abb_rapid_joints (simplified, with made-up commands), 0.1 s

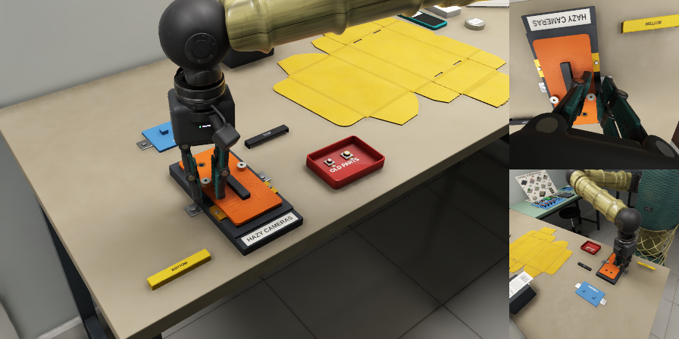R joints 106 16 77 93 -75 -81 -90, 723 120 50, 0 0 -100, 27 96 0, 21. Torso joints 471. Base. Camera 205 328 536, 67 -37 -64, -48 -88 1
MoveAbsJ [106.0,15.7,76.7,93.5,-75.1,-80.7,-89.8], v10, fine, tool0;
g_MoveTo 20.7;
Set_torso [470.8];
Set_base [0.0,0.0,0.0];

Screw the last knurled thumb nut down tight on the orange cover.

MoveAbsJ [105.2,16.4,77.6,94.0,-76.0,-81.4,-104.0], v50, fine, tool0;
Set_torso [471.6];
